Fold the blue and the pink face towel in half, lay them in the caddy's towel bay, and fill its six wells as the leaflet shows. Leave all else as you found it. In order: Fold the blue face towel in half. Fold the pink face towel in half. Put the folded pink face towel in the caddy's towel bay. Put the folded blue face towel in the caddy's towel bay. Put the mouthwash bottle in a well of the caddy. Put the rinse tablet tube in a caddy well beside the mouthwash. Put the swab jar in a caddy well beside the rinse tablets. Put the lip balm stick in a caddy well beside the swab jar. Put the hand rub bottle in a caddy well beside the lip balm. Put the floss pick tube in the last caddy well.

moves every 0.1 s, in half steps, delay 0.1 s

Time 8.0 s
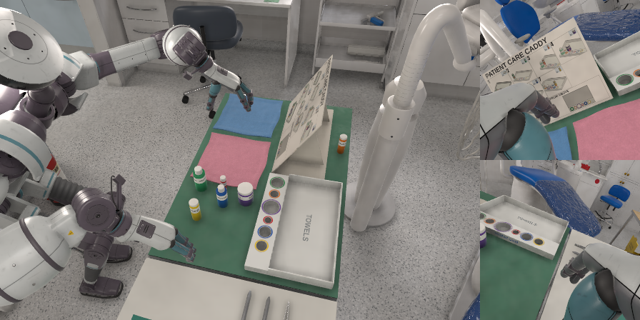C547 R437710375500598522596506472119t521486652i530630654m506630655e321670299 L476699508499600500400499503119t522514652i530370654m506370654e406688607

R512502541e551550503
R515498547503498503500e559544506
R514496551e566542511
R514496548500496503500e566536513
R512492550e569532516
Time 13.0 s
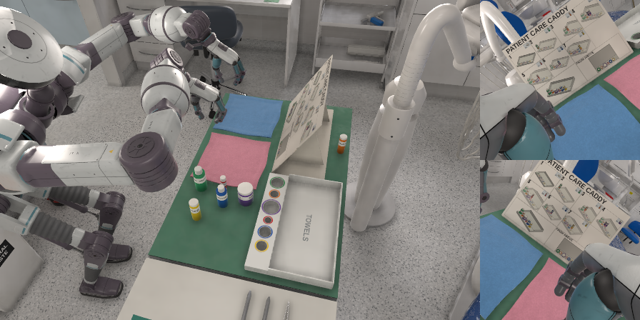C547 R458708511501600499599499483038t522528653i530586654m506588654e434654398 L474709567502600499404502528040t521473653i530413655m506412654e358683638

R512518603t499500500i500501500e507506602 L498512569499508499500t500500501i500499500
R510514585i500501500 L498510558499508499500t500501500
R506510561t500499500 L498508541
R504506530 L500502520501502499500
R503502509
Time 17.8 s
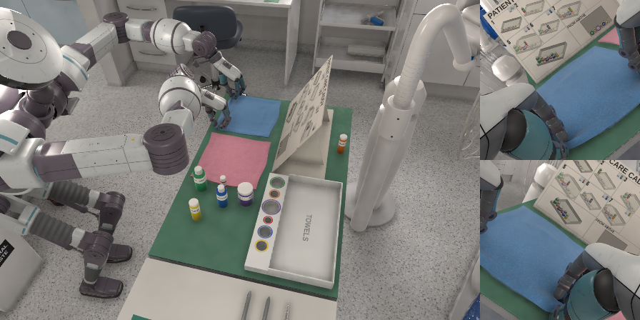C547 R461739536503600500598497480013t521545655i530581655m506577654e437671427 L475741584503600499407503537000t522446653i530426655m506426653e346684641

Rt502517493i500490497m500495498
R500502500t501513495 L500502500
R500490500 L500492500
R501474499 L503476500
R506456497e500474494 L506456497
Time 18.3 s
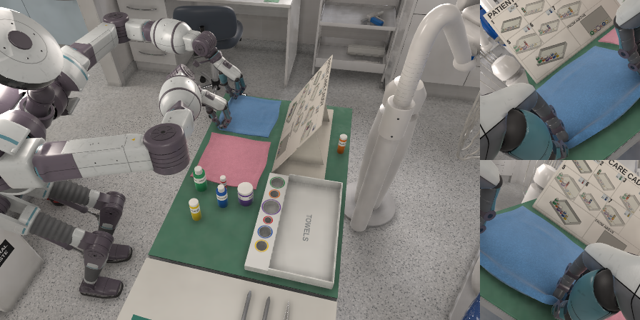C547 R462739536504600499598496479001t522555652i530578654m506575654e437671427 L476740584503600499407503537000t522446653i531425655m506426653e346684641

R509448497e499464496 L509448497
R509452497 L509454497
R507468499 L506468500
hold
hold
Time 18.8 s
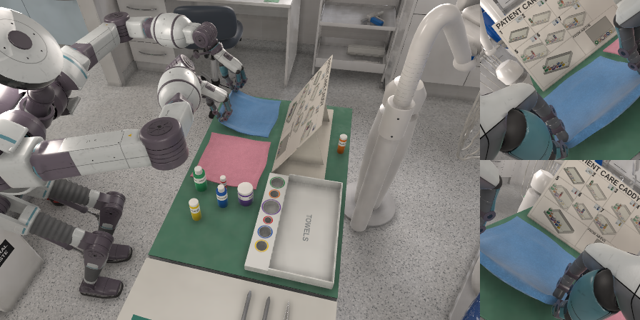C547 R463729535503600499598496479001t523556652i530578654m506575654e437665426 L477730583502600499407503537000t522446653i531426655m506427653e348683641

R500500500
hold
R501496499 L504498499
R514486494 L517486495
R534472489 L537472489e538508490
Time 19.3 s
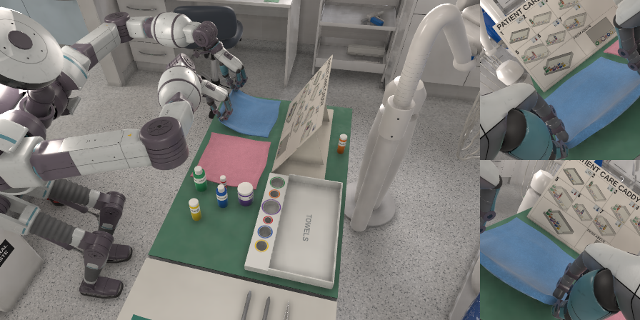C547 R464728535503600499598497479001t523556652i530578654m506575654e437665426 L478729583502600499407503537000t522446653i531426655m506427653e348684641

R558456482 L562456481499500499500
R575448477e499474476 L582448475
R591458473e499478476 L598460471500502497500
R599480470e499488476 L605482470
R601512469e502508484 L604510469
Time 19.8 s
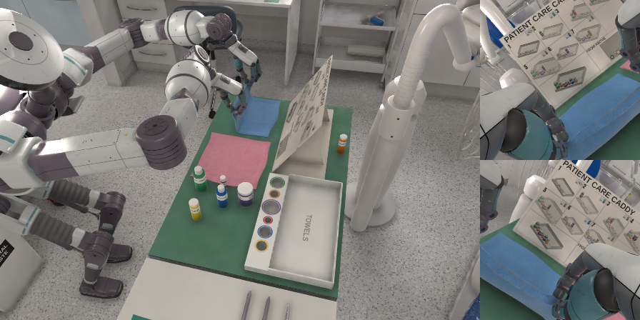C547 R481718530503600499598497479001t523556652i530578654m506575654e437660422 L496719578503600498407504538000t522446653i531426655m506427653e366688635

R598532471e502520484 L598530471
R584552474 L584550474
R574558478500498497500 L572558480
R561566482 L564564482
R555564485e501534501 L557564484
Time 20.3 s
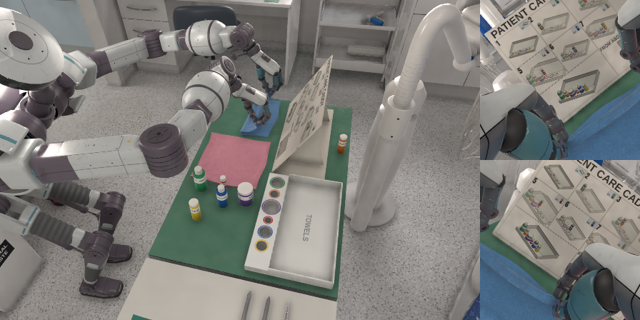C547 R503727523503600499598497480001t523556652i530578654m506575654e437665420 L518728571503600498408503538000t522446653i531426655m506427653e387695622

R543556486 L544554488
R530542490 L528542492
R513524496 L513522499
L503508500
hold
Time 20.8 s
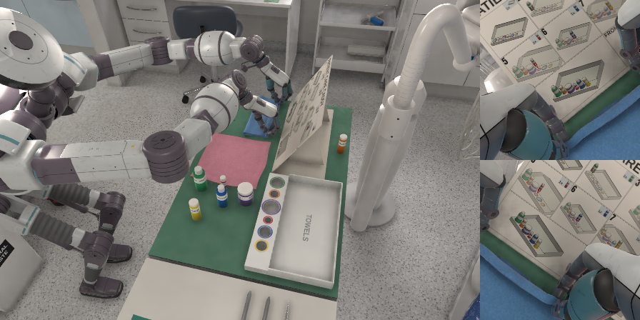C547 R511737521503600499598497480001t523556652i530578654m506575654e438672420 L526739568503600498408504538000t522446653i531426655m506427653e394701616

hold
hold
hold
Rt500511496
Rt500503498i500496499m500500499 Lt500496497i499507497m500498500
Rt499486501i500503500m500507501 Lt499513500i499496499m500491501
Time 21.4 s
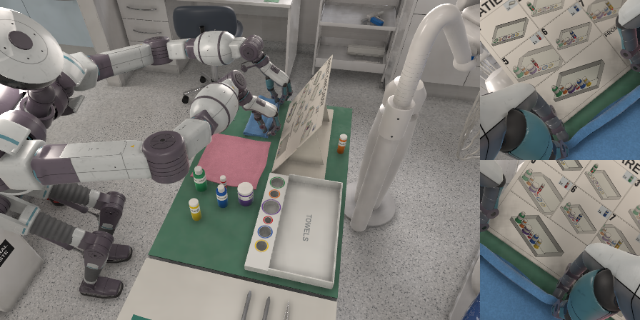C547 R511737521504600499598496480001t523556652i530578654m506575654e438672420 L526739568504600498407504538000t522446653i531426655m506427653e394701616

Rt499475501i500508500m500511501 Lt499524501i499488500m500487502
Rt499474501i500509501m500510501 Lt500525501i500486500m500489501
Lt500515500i500491500
Rt500490500 Li500497500
Rt500494500 Lt500503500
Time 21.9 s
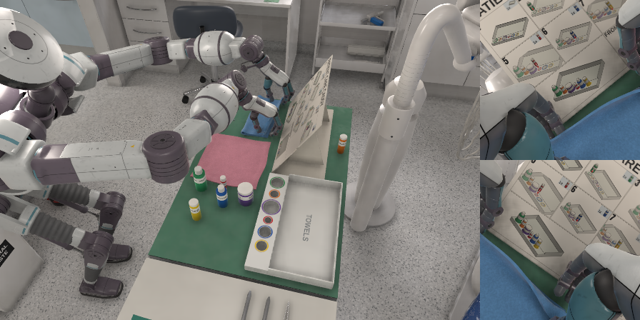C547 R511737521504600499598496480036t522530653i530587655m506586654e438672420 L526739568504600498407504538037t521470653i530413654m506413654e394701616

R499498501 L500496500
R500476500 L500476500t500501501
R497452497t500499500 L496452496t500500501
R478432480t500503500e499460470 L476432481t500499500
R451432461t500504500e496454445 L451430461500498500500e480472522
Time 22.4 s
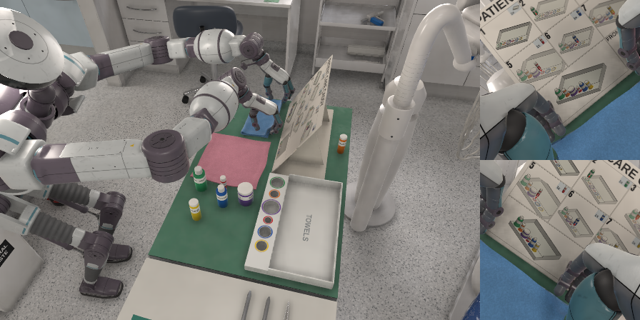C547 R511733521504600499598496480042t521524653i530587655m506587654e438670420 L526735568504600498407504538040t521473653i530412655m506412654e394699616

R430446440e494460419 L427448443t500499500
R416468431501500501500e491476408 L413466428
R410482426e488486405 L407484426
R410486426e485486411 L407486426
R407484426e481482412 L407484426500498503500
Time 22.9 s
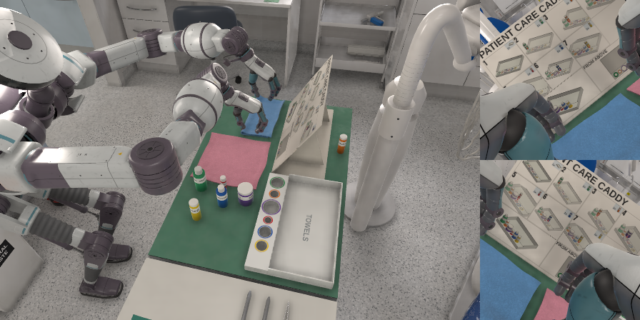C547 R496722509505600500598495480038t522528653i530587655m506587654e436662400 L510723556505600499407505537039t521472653i530412655m506412654e386695623

R407482426499498504500e478484415 L406482424
R407482426e475484418 L405482425
R409484424e474490422 L405484425497500503500
R409484424e471488425 L407484426
R409484424e468488425 L407484426
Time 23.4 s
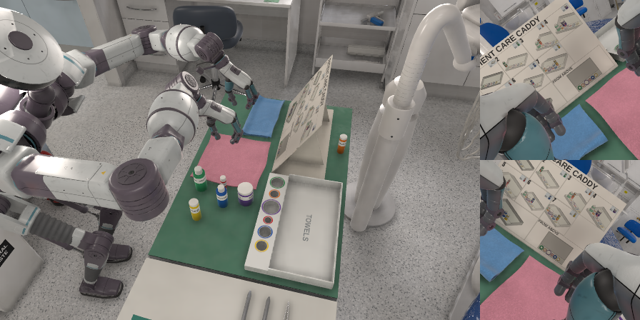C547 R470717489504600500598496481038t522528653i530587655m506587654e430658379 L484718536504600499407504535039t521471653i530412655m506412654e380693627

R407482426e465486422 L407484426500500503500
R412484430e467490432 L409484427500498503500
R427488440e469488443 L426488438
R448494456499498504500 L448492456
R473492479 L475492477
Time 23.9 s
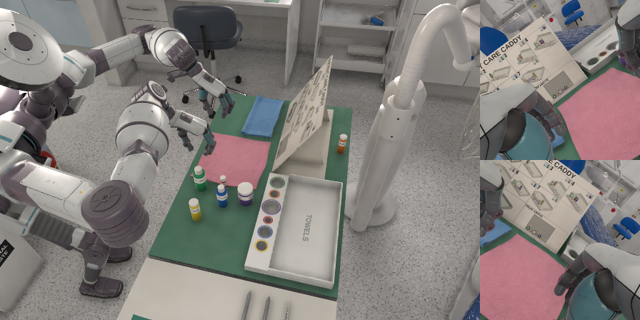C547 R448714471504600500598496481038t522528653i530587655m506587654e421656361 L461715519504600499406504534039t521471653i530412655m506412654e381692627

R487502493
R500500500
hold
hold
hold
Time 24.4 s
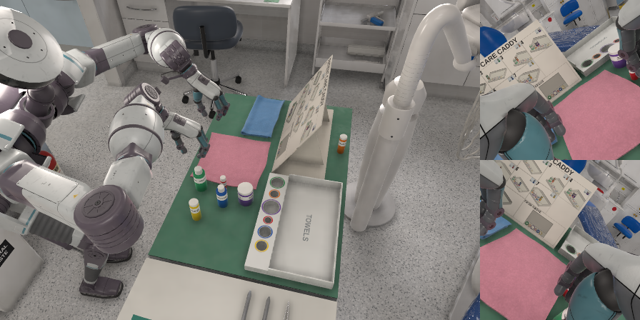C547 R445713469503600500598497482038t522528653i530587655m506587654e419655358 L458714516503600499406503534039t521471653i530412655m506412654e382691626

R500524500500502500500 L500524500
R501552501 L501554501500502500500
R503586503499502499500e513546510 L503588503501504501500
R504600501499502499500e513552513 L504602504
R501596501e510552507 L501598504500502500500
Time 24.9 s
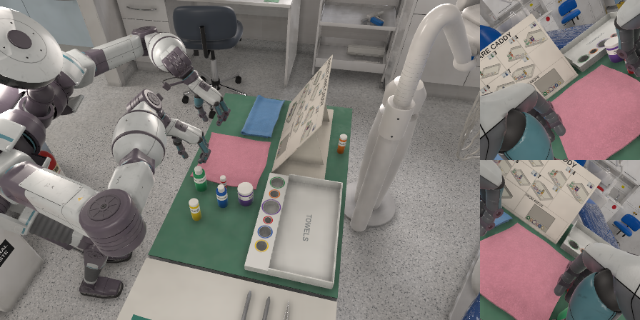C547 R445722469503600500598497481038t522528653i530587655m506587654e421661359 L458723516503600499407503536039t521471653i530412655m506412654e380695627

R500578500500502500500e507544507 L500578503
R497554500 L497554500
R499536499 L497538500500500500500
R501516499 L500516500
R500508500
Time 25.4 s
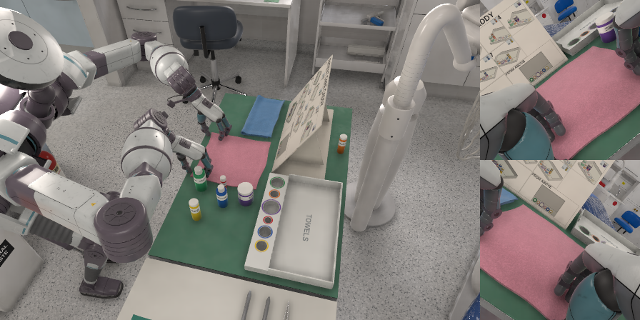C547 R445739469503600499598497480038t522528653i530587655m506587654e423671360 L458741517503600499407503536039t521472653i530413655m506413654e376701628

R500508500 Li500501500
Rm500501500 Lm500501500
hold
Rt500502500i500495499m500497500 Lt500496500i500504500m500503500
Rt500504500i500494499m500496500 Lt500495500i500506500m500505500
Rm500496500 Lt500494500i500506500
Rt500504500i500495500m500495500 Lt500493499i500508499m500505500
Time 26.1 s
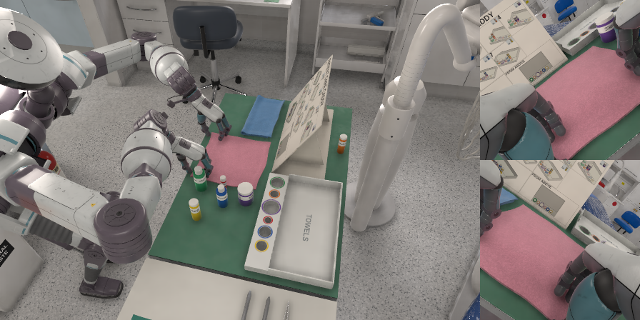C547 R445740469503600499598497480037t521529653i530586655m506586654e423671360 L458741517502600499407503536037t521471654i530413655m506413654e376701627

Rt500505500i500496500m500495500 Lt500493499i500508499m500505500
Ri500495500m500495500 L503510500t500493499i500508499m500505500
Rt500506500i500494500m500495500 Li500506500m500506500
Rt500507500i500494500m500494500 Lt500493500i500506500m500506500
Rt500508499i500493499m500494499 Li500506500m500506500
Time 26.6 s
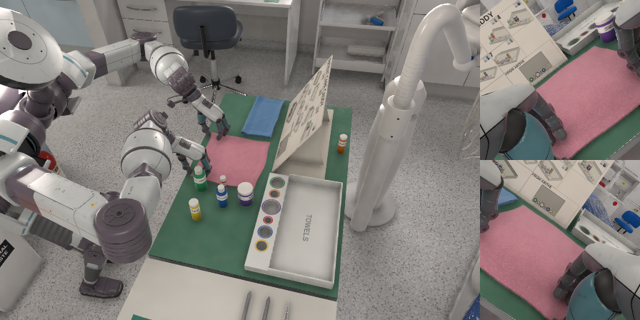C547 R445739469503600500598497480030t521530654i530581655m506581655e423671360 L458741517502600499407503536027t521468654i530422655m506420655e376701627

Rt500509499i500492499m500494499 Lt500494499i500507499m500501499
Rt500509499i500493499m500494499 Lt500492499i500508499
Ri500494500m500495500 Li500506499
Rt500508499i500493499m500495500 Lt500494500i500503499
Rt500508499i500498499m500495500 L499510501t500494500
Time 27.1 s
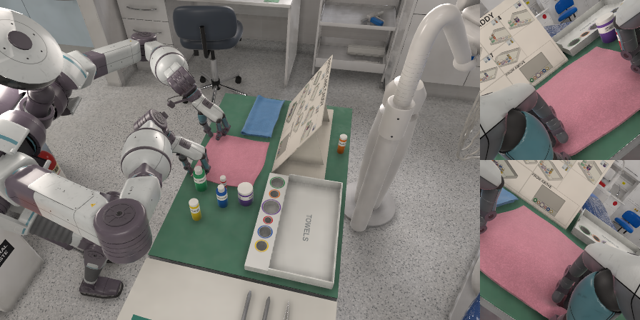C547 R445739469503600500598497480018t521535654i530574655m506573655e423671360 L459741517503600499407503536016t521461654i530426656m506422654e376701627

Rt500506500m500494500 Lt500493499
Rt500505500m500499500 Lt500492499
Rt500506500 Lt500492499
Rt500507500m500499499 Lt500492499
Rt500507499 Lt500491499
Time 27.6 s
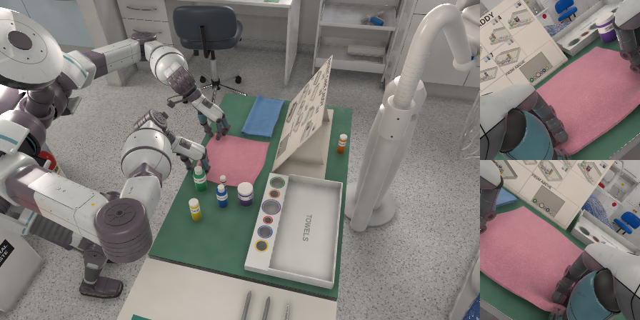C547 R445739469504600499598496480009t521543654i530573655m506572655e423671361 L458740517503600499407503536015t521458654i530425656m506422654e376701628

Rt500508499i500499500 Lt500490499
Rt500509499
Lt500488498
Rt500505498i500497499 Lt501489497i500506498m500501500
Rt500510496i500493498m500496498 Lt501484495i500510497m500503499
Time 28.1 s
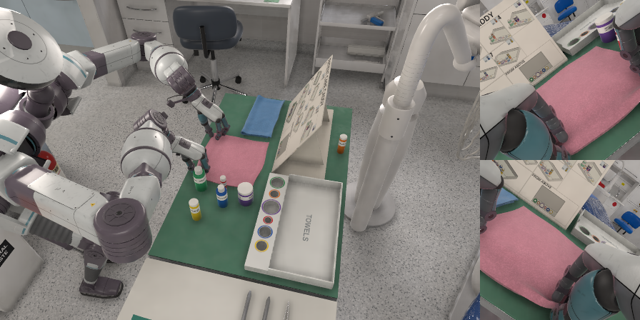C547 R445739469504600499598496480004t522548654i530574655m506572655e423671361 L458740517502600499407503536012t521455655i530425656m506422654e376701627

Rt501515495i499490497m501494498 Lt502480493i500514496m500505499
Rt502518494i499488496m501493497 Lm500504499
R499502499 L500502500i499511496
R500490497 L500492500t501489496i499511496m500503499
R503474497m500494498 L503474500
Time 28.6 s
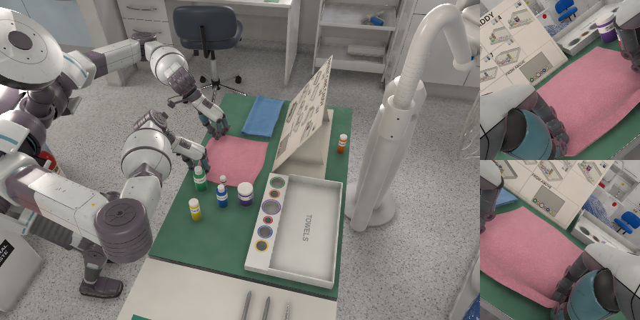C547 R445739469504600499598496480001t521551654i530573655m506571654e423671361 L459741517503600499407503536000t522441651i530430655m506425654e376701627

R509456497e496470496 L509454497
R511448497e493464493 L511448497e520480495
R513452496e493470493 L511454497e520482492
R509468497e494482494 L510468499e513486496
R504486499
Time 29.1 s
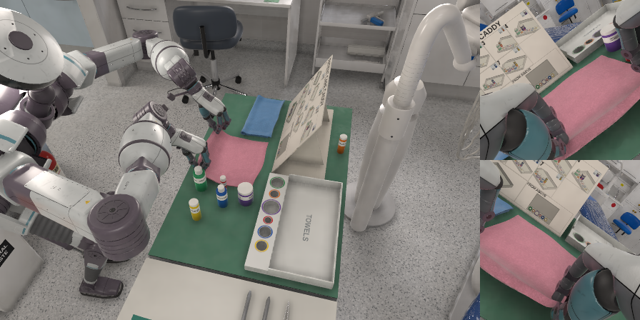C547 R447730468503600499598497480000t521551654i530573655m506570654e422665359 L460731516503600499407503536000t520441651i530430655m505426653e379698626

hold
hold
L499500499
Lt503492496
hold
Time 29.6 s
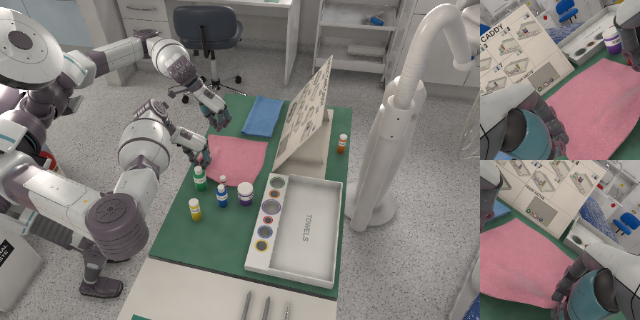C547 R448728468503600499598497480000t521551654i530573655m506570654e421664359 L461729516502600499407503536000t520441651i530430655m505428653e380697626

hold
Lt503495498i500508497m500499500
Lt502509501i500497499m500493501
Lt501523502i500485500m500487501
Lt501529502i500484500m500487501
Li500486501
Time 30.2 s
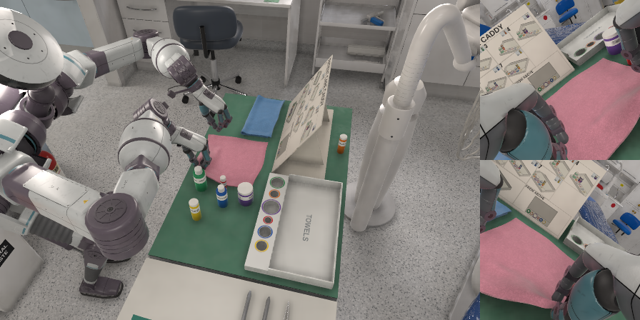C547 R448728468503600499598497480000t521551654i530573655m506570654e421664359 L461729516502600499407503536007t521451652i530426654m505421654e380697626

hold
hold
Lt500501500
L496506501
L486514506t500499500
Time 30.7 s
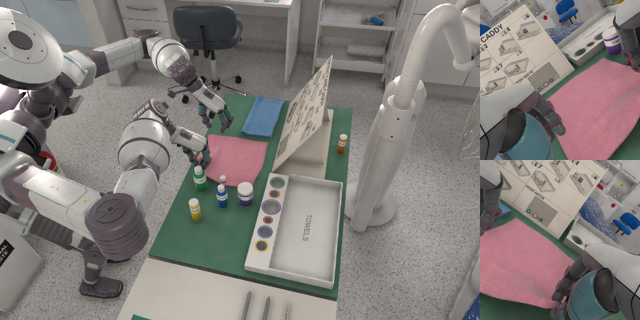C547 R448728468503600499598497480000t521551654i530573655m506570654e421664359 L461729516502600499407503536040t521472653i530412655m505413654e380697626

L479526507
L479532507
L486538506
L493538501
L500536500
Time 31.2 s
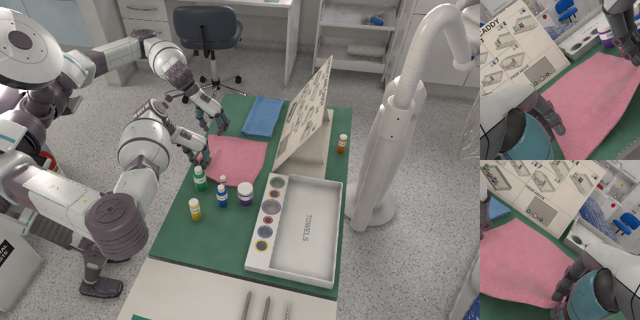C547 R447728468503600499598497480000t521551654i530573655m506570654e421664359 L457735517502600499407503536039t521472653i530412655m505413654e376698628

L500530500
L500520500
hold
Lm500499501
Lt500501501
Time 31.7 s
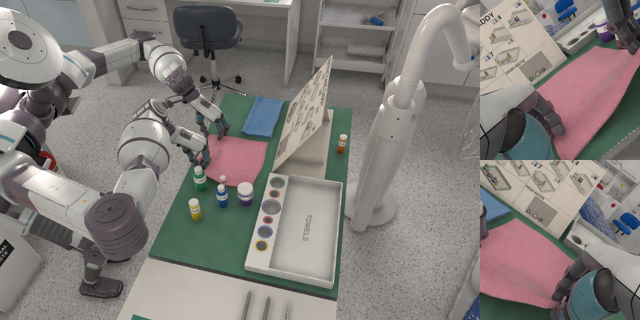C547 R447728468503600499598497480000t521551654i530573655m506570654e421664359 L457741517503600499407503536039t521471653i530412655m505413654e375700628

hold
Lm501499500
Li500501500
Lt501500500m501500500
Lt500496500i500504500m500504500
Lt500495500i500506500m499505500
Lm499505500
Lt500493500i500507500m500505500
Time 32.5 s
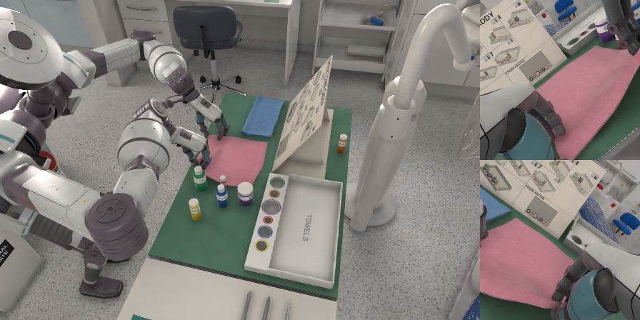C547 R447728468503600499598497480000t521551654i530572655m506570654e421664359 L457741517502600499407503536037t521471654i530413655m506414655e375700628

Li500502500m500505500
Lt500492499i500501499m500506500
Lt500490499m500506500
Lm500506499
Lm500507499
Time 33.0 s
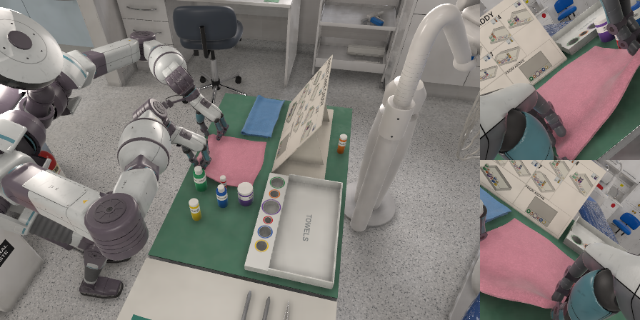C547 R447728468503600499598497480000t521551654i530572655m506570654e421664359 L457740517502600499407502536030t521469654i530415655m506421655e375700628

Lt501491499m500507499
Lt501491499m500505500
Lt501490499m500505500
Lt500490499m500505500
Lt500489499m500506500
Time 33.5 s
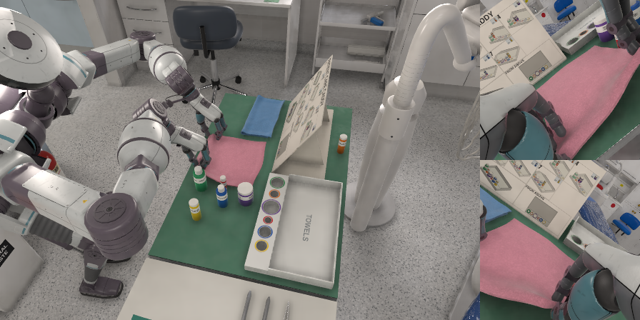C547 R447728468503600499598497480000t521551654i530572655m506570654e421664359 L456740517502600499407502536022t521465655i530415655m505430655e375700628

Lt500488498m500506500
Lt501486498m500506500
Lt501488498
Lt501489498
Lt500491499i500499500
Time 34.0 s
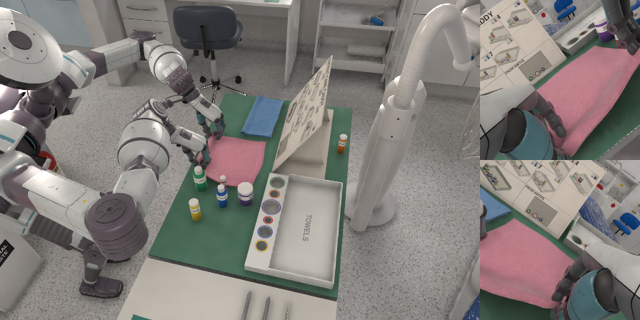C547 R447728468503600499598497480000t521551654i530572655m506570654e421664359 L457741517502600499407502537010t521457655i530416654m505437655e375700628

Lt500492499
Lt500494498i500501500m501503499
Lt501488496i500506499m501505498
Lt502482493i500510498m501507496
Lt502481494i500509498
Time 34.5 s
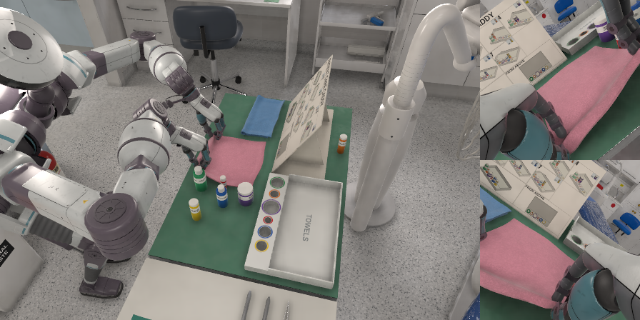C547 R447728468503600499598497480000t521551654i530572655m506570654e421664359 L457741517503600499407503536003t522452654i530419654m506438655e375700628

L500502500
L500488500t500485495
L506472497m501508497
L513454496
L516450496e521484493
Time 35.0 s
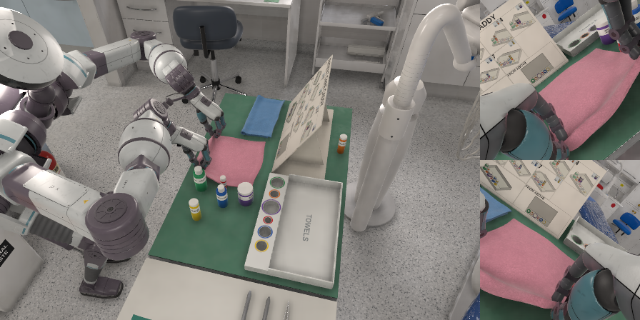C547 R448728468503600499598497480000t521551654i530572655m506570654e421664359 L457737517503600499407503536000t523447653i530424653m506437655e375700628

L516456496m500508496e520482495
L511472497i499503499
L506486500
hold
hold
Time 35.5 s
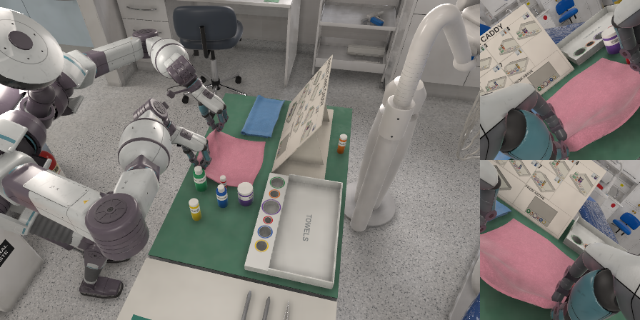C547 R448728468503600499598497480000t521551654i530572655m506570654e421664359 L460729516502600499407502536000t523447653i529424653m505437655e379697627

hold
R516486496 L514486494499500499500
R531468492 L533468490
R555450485501500499500e486472483 L555450485500500497500
R572448480e483470477 L572446480500500497500
R591464473e485484479 L589464474
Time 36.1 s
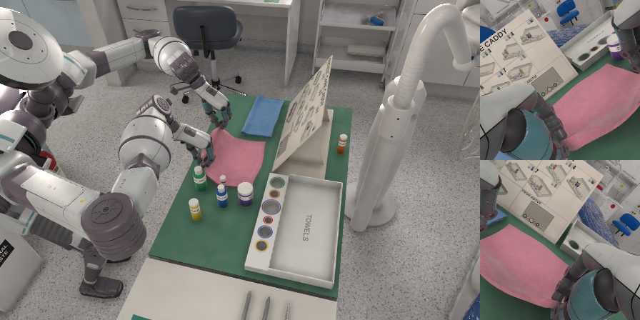C547 R453723467503600499598497480000t521551654i530572655m506570654e420661357 L466724515503600499407504537000t523447653i529424653m505437655e384697624

R598490471e489502480 L598488471
R596520470e494518489 L596518473
R591536473500500497500e497522491 L591532475
R575550477 L578550480
R565556481 L568558481
